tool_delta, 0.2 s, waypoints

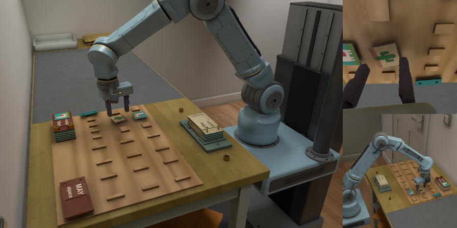R -200 421 847, 0 100 0, -83 0 -55, 50. Camera 1247, 0 45 89, 100 1 0

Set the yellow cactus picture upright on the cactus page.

R500500503500500500500
